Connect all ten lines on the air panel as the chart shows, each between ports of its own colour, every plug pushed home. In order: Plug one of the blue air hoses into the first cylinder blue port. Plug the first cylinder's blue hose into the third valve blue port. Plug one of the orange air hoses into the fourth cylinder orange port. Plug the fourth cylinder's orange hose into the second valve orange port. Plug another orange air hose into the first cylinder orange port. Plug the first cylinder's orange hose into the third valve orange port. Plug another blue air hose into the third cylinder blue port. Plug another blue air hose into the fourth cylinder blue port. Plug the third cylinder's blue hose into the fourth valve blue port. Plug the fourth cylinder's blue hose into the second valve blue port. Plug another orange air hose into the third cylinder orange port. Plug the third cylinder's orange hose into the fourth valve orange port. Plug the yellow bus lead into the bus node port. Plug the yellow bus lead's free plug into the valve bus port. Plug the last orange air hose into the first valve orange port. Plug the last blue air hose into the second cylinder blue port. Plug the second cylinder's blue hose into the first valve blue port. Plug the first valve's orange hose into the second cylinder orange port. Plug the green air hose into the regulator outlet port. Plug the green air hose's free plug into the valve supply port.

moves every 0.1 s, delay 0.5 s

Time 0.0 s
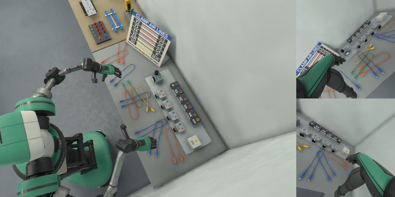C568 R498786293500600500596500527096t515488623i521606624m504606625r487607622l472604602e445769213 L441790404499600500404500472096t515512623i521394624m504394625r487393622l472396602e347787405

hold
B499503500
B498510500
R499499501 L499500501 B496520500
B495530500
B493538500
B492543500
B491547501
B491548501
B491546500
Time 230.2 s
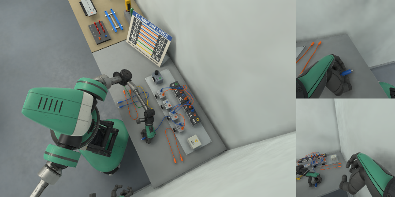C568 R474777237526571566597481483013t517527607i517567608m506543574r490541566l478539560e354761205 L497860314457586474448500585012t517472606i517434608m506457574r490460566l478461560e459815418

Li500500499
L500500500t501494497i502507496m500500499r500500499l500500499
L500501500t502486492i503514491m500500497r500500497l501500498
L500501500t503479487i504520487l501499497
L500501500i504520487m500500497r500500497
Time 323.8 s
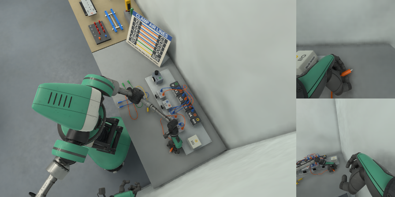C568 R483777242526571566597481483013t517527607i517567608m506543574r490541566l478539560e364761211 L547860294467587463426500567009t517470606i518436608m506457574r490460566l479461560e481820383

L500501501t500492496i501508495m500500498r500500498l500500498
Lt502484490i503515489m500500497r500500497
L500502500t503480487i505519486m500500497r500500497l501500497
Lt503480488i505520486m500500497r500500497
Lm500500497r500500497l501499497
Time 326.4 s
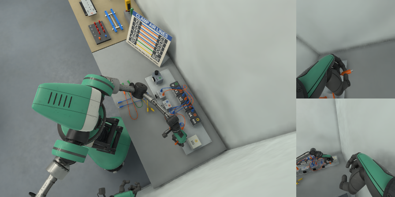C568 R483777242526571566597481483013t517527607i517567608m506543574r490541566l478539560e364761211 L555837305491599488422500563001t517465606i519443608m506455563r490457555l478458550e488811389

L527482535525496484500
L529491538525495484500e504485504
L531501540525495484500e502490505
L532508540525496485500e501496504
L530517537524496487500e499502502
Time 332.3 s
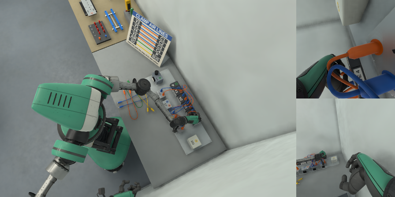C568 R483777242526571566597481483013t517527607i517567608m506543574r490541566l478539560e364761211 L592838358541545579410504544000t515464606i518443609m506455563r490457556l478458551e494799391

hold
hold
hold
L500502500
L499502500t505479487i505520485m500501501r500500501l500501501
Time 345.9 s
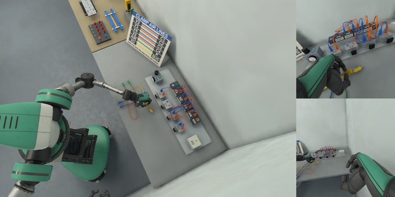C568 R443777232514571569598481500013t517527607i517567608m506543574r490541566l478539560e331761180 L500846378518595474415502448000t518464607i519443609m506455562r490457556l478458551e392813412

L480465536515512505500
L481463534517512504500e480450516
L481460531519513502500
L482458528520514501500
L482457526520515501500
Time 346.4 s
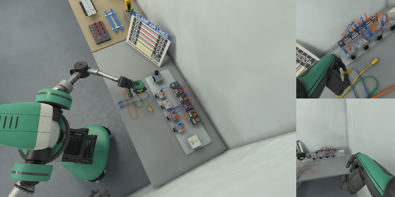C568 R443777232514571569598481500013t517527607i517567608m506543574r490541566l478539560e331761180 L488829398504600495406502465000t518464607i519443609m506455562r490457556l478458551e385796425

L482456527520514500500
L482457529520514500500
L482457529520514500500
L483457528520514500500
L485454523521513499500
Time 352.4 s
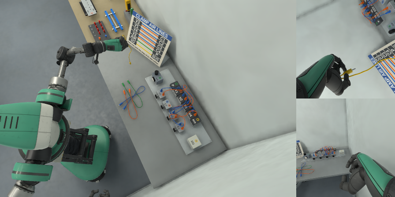C568 R443777232514571569598481500013t517527607i517567608m506543574r490541566l478539560e332762180 L466730437538529588408500539000t518464607i518443609m506455562r490457556l478458551e368767433

L494498460500515500500
L493497456500516500500
L492497451500517500500
L492497446500519501500
L492497442500521501500
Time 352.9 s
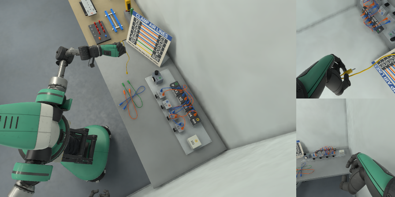C568 R443777232514571569598481500013t517527607i517567608m506543574r490541566l478539560e332762180 L464730426549529582414500551000t518465607i518443609m506455562r490457556l478458551e367767433

L492497439500522500500t500491495
L491496438500523500500
L491496437499523500500
L492496438499523500500
L493497440500522500500e526494492
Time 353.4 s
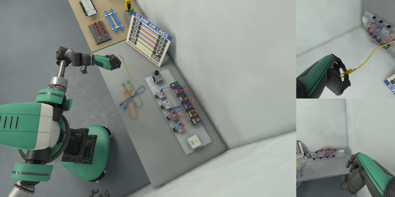C568 R443777232514571569598481500013t517527607i517567608m506543574r490541566l478539560e332762180 L462728401571528564433500574000t518465607i518443609m506455562r490457556l478458551e368766433

L493497444500521500500
L493496448500519500500
L495497453499518500500
L496497458499516500500
L496498463500514500500
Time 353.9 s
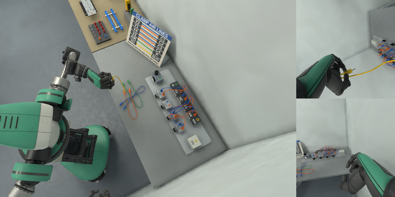C568 R443777232514571569598481500013t517527607i517567608m506543574r490541566l478539560e332762180 L458727367591528531467500595001t518465607i518443609m506455562r490457556l478458551e380765431

L496498468500512500500
L497498472500510500500
L497498477499508500500
L498499482500507500500e510497494
L499499487500505500500e506497496
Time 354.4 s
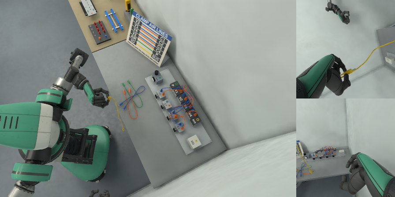C568 R443777232514571569598481500013t517527607i517567608m506543574r490541566l478539560e332761180 L456725339596528500500500600001t518465607i518443609m506455562r490457556l478458551e394762425

L499498492500504500500
L499499496
hold
hold
hold
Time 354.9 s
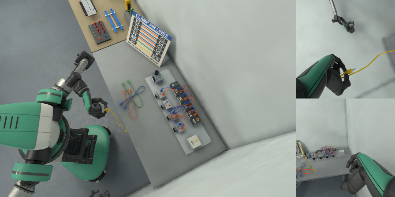C568 R443777232514571569598481500013t517527607i517567608m506543574r490541566l478539560e331761180 L454724325594529484517500599001t518465607i518443609m506455562r490457556l478458551e403760420

L499500500
B501501500
B505504497
B512509494
B520514490
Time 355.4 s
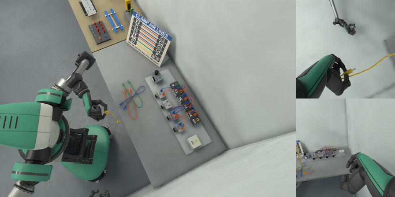C568 R443777232514571569598481500013t517527607i517567608m506543574r490541566l478539560e331761180 L454724322594529481520500598001t518465607i518443609m506455562r490457556l478458551e405760419

L505501503499500500500 B527519487
L505501502 B533523484
B537526482
B540528480
B542529479
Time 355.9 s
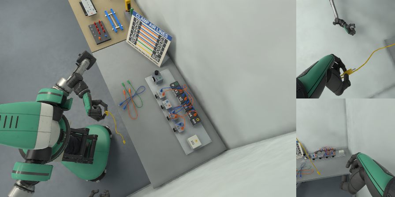C568 R444777232515571569598480499013t517527607i517567608m506543574r490541566l478539560e333761182 L455724322594528480521499598001t518465607i518443609m506455562r490457556l478458551e408760420

B543530479
B542529479
B540528480
B537525482
B532522485
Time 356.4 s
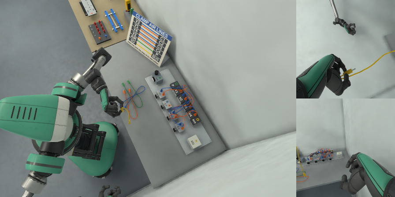C568 R459777237518571568598481494013t517527607i517567608m506543574r490541566l478539560e344761193 L476724326592528474527500596001t518465607i518443609m506455562r490457556l478458551e433760426

B525518488
B518513491
B511508494
hold
hold
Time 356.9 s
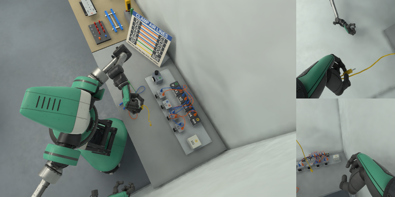C568 R477777242523571567597481486013t517527607i517567608m506543574r490541566l478539560e358761206 L500724329590528467534500594001t518465607i518443609m506455562r490457556l478458551e464760432

hold
hold
hold
hold
hold
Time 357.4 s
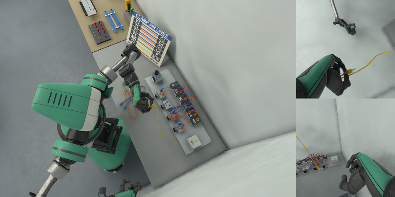C568 R484777243525571566597481484013t517527607i517567608m506543574r490541566l478539560e364761211 L510724330589528465537500593001t518465607i518443609m506455562r490457556l478458551e477760434

hold
hold
hold
hold
hold
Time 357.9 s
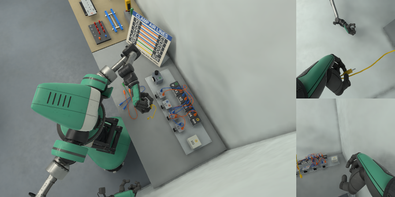C568 R483777243525571566597481484013t517527607i517567608m506543574r490541566l478539560e364761211 L509724330589528465537500593001t518465607i518443609m506455562r490457556l478458551e476760434

hold
hold
L500501500
L500504500
L501508500500501501500
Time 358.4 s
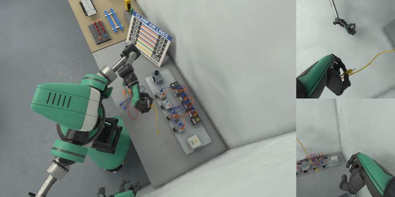C568 R483777243525571566597481484013t517527607i517567608m506543574r490541566l478539560e364761211 L509724330589528465537500593001t518465607i518443609m506455562r490457556l478458551e476760434

L501512501500502501500
L502517501501503501500
L503521500501503501500
L505525499501502502500
L506527499501502502500
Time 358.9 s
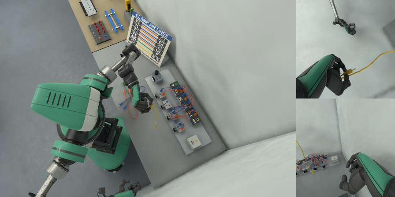C568 R483777243525571566597481484013t517527607i517567608m506543574r490541566l478539560e364761211 L509725330589528465537500593001t518465607i518443609m506455562r490457556l478458551e476760434

L506528499501503502500
L506530500501503502500
L508540500501505503500
L512551498502505504500
L522553494501500504500e494510505
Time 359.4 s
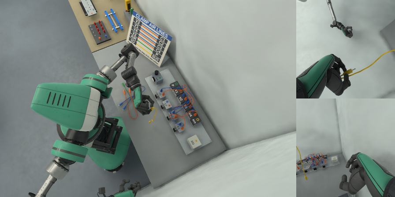C568 R483777243525571566597481484013t517527607i517567608m506543574r490541566l478539560e364761211 L511735330587531462540500592001t518465607i518443609m506455562r490457556l478458551e473765438

L531548489501493503500e508510494
L540543485501486501500
L545541483500482500500
L547540482500481500500
L548539482500480500500
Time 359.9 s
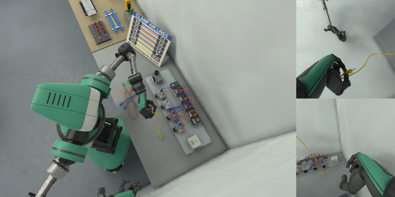C568 R483777243525571566597481484013t517527607i517567608m506543574r490541566l478539560e364761211 L515755329583535457546500589001t518465607i518443609m506455562r490457556l478458551e467771443

L548539482499480499500
L548538481499480499500
L549539481500480499500
L550538481500480499500
L550538481499480499500
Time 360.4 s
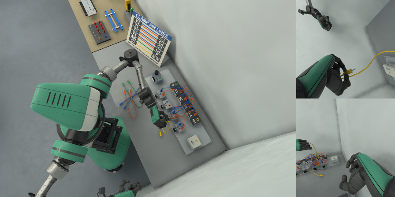C568 R483777243525571566597481484013t517527607i517567608m506543574r490541566l478539560e364761211 L536779323589538477525500597001t518465607i518444609m506455562r490457556l478458551e476779434

L550538481499480499500e512519446
L548538483500481499500e509514445
L545536485500482499500e505510445
L537534490500486499500
L529532495500491499500
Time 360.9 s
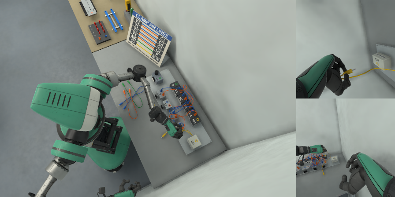C568 R483777243525571566597481484013t517527607i517567608m506543574r490541566l478539560e364761211 L562800315592538509490499600001t518465607i518443609m506455562r490457556l478458551e488794412

L520527500499495499500
L514520503
L509513503
L505507502
L502503500
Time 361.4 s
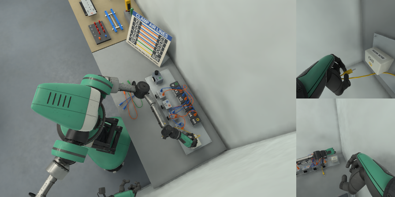C568 R483777243525571566597481484013t517527607i517567608m506543574r490541566l478539560e364761211 L585820308585538538460499592001t518465607i518444609m506455562r490457556l478458551e492801384

hold
hold
hold
hold
hold
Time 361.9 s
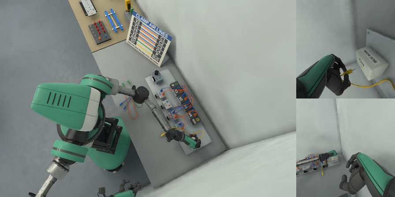C568 R483777243525571566597481484013t517527607i517567608m506543574r490541566l478539560e364761211 L592830309583537541456500590001t518465607i518444609m506455562r490457556l478458551e490803378

L499501501501500499500
L499503501501500498500
L499505501501500498500
L499505500501499497500
L499504500501499497500t500490494i502510494
L499504500501500498500
L500504501
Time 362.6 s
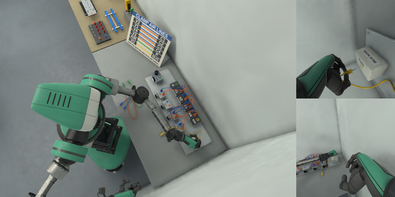C568 R483777243525571566597481484013t517527607i517567608m506543574r490541566l478539560e364761211 L592830309583537541456500590001t518465607i518444609m506455562r490457556l478458551e490804378

L500504501
L500504500
L500505500
L500505500
L500505500
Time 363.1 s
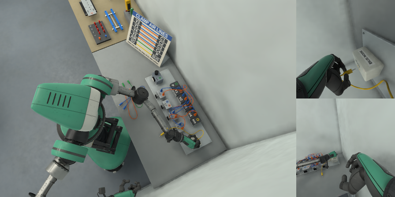C568 R483777243525571566597481484013t517527607i517567608m506543574r490541566l478539560e364761211 L592833309585532542455500589001t518465607i518443609m506455562r490457556l478458551e489805377

L499505500
L499505500
L500506500
L500507501
L500507501
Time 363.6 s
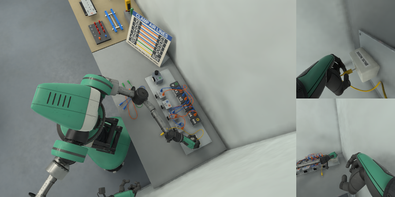C568 R483777243525571566597481484013t517527607i517567608m506543574r490541566l478539560e364761211 L592835309585532542456500590001t518465607i518443609m506455562r490457556l478458551e489806377

L500507501
L500508501
L500509501
L501509501
L501510501
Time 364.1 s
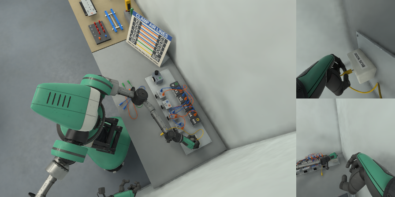C568 R483777243525571566597481484013t517527607i517567608m506543574r490541566l478539560e364761211 L592837309585532542456500590001t517465606i518443609m506455562r490457556l478458551e488807376

L500511501
L500511501
L500511501
L500511501t505490496
L500511501
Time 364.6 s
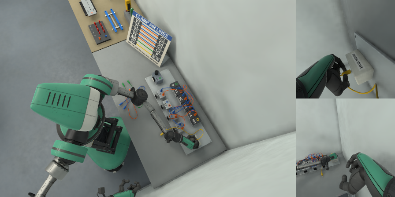C568 R483777243525571566597481484013t517527607i517567608m506543574r490541566l478539560e364761211 L592839309585532542456500590001t515465606i518443609m506455562r490457556l478458551e488808375

L500511501
hold
hold
hold
hold
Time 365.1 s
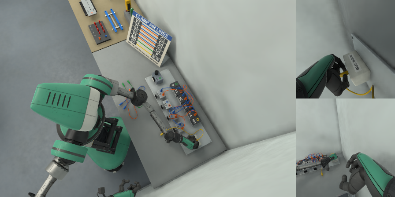C568 R483777243525571566597481484013t517527607i517567608m506543574r490541566l478539560e364761211 L592841309585532542456500590001t514465606i518443609m506455562r490457556l478458551e487808374

Lt504492496i502509495
Lt504493497i502508496
L500505501499500502500i501507496
L500505501498500504500t504494498
L501505501498500506500t503495498i501506497m500500501
L501504501498500506500r500500501
L500504501498500506500i501505497l501501501
L500504501498500506500m500500501r500501501
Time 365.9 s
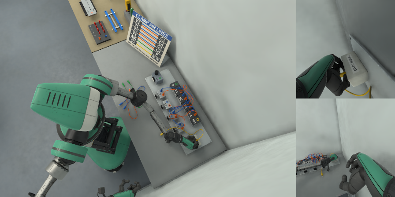C568 R483777243525571566597481484013t517527607i517567608m506543574r490541566l478539560e364761211 L592843309585532542456500590001t516465606i519443609m506455562r490457556l478458551e487809374

Lt502495498m500500502r500501501l501501501
Ll500500501
Lr500500501
Lt502496499
Lt502494498i501507497m500500501r500500501l501500501
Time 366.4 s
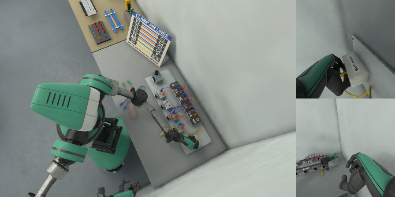C568 R483777243525571566597481484013t517527607i517567608m506543574r490541566l478539560e364761211 L592843309582540540456500590001t517465606i518443609m506455563r490457556l478458551e488807375

Lt503487493i503513492m500501502
Lt504480488i504519487m500500501
Lt504477485i505521484m500500499r500500499l500500499
Lm500499498r500499498
Li505522484m500499497l500499498
hold
L500506501
L500508501
L500510501
L500512501
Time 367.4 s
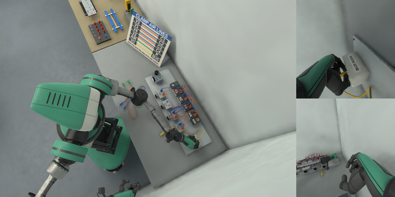C568 R483777243525571566597481484013t517527607i517567608m506543574r490541566l478539560e364761211 L592843309581543540456500590001t517465606i518443609m507456565r490458558l478459552e488807375

L500514501
L500515501
L500517501
L501519501
L502502500500500501500
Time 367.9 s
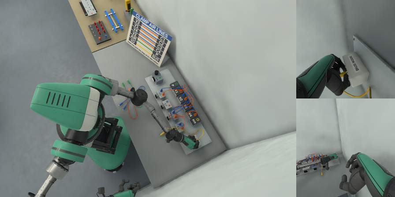C568 R483777243525571566597480484013t517527607i517567608m506543574r490541566l478539560e364761211 L592843309581543540456500590001t517465607i518443609m507455563r490457557l478458551e488807375

hold
hold
hold
hold
hold
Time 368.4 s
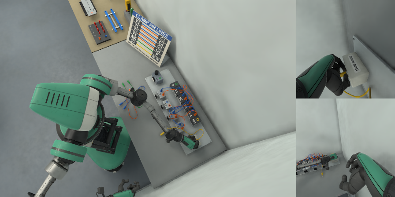C568 R482777243526571566597480484013t517527607i517567608m506543574r490541566l478539560e364761211 L592843309581543540456501590001t517465607i518443609m507455563r490457557l478458551e488807374

L501501500
hold
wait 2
Li504520485r499500499
Lt501489494i502511494
Lt500501500i500501500r501500500
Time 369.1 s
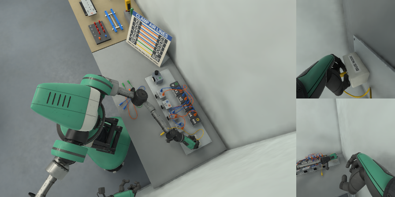C568 R483777243525571566597481484013t517527607i517567608m506543574r490541566l478539560e364761211 L592843309581543539456500590001t517465607i518444609m507455563r490457557l478458551e488807375

Li500499500r501500501
Lt500502500i500498500
Lt500502500i500497500
Lt500504501i499496500
Lt500505500i499493499m500501505r499501502l500501501
Lt501504500i499493499m500502507r500502506l501502505
Lm500502508l500501504
Lt501498500i500501500m500500507r500502507l500502507
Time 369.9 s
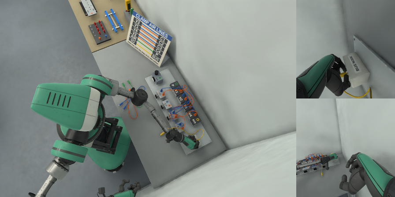C568 R483777243525571566597481484013t517527607i517567608m506543574r490541566l478539560e364761211 L592843309581543539456500590003t517467607i518443609m507455563r491457557l478458551e488807375

Lt501495498i501506498m500500503r499501503l500501504
Lt502488495i502512495m500499499r499500499l501500501
L500500500t503482492i504516491m500500497r500500497l501499497
Lt502490496i502509496m500500497r500500497
Lt500494498i498504499m500500497r500500497l501500498
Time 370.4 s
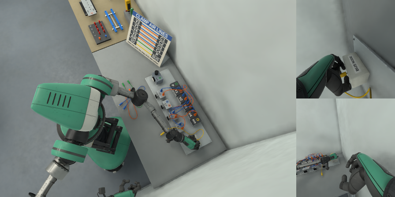C568 R483777243525571566597481484013t517527607i517567608m506543574r490541566l478539560e364761211 L592843309581543540456500590010t517472606i517435608m507457571r491459563l479460555e488807375

Lt499499499i496499501m500500497r500500497l500500498
Lt501501500i498498501m500500497l500500498
Lt501502500m500500497r500499498l500499498
Li499498501m500499500r500499500l500499500
L500499501501500501500t500503501i499498501m500500503r500499502l500500502
